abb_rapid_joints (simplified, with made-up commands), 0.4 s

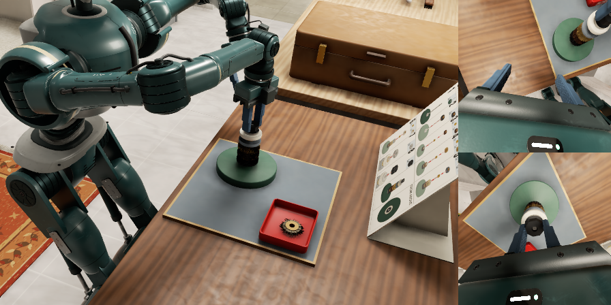R joints 107 5 -95 79 -73 89 -83, 451 50 1014, 0 1 -100, 39 92 1, 32. L joints 122 82 -107 136 91 -70 -155, 384 249 1021, 43 -25 -87, -52 -85 -1, 91. Torso joints 359. Base. Camera 689 -942 1636, -23 79 -57, 94 34 8
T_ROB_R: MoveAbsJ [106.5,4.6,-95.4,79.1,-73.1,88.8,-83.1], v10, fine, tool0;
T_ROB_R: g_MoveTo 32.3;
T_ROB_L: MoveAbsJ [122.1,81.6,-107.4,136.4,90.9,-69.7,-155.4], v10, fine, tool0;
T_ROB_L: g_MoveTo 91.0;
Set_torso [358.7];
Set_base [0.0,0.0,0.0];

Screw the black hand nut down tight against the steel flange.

T_ROB_R: MoveAbsJ [109.8,3.9,-100.2,78.8,-68.7,85.6,-34.0], v50, fine, tool0;
T_ROB_R: g_MoveTo 0.0;
T_ROB_L: MoveAbsJ [122.0,81.6,-107.5,136.3,90.8,-69.6,-155.4], v10, fine, tool0;
Set_base [-0.2,-0.2,0.0];
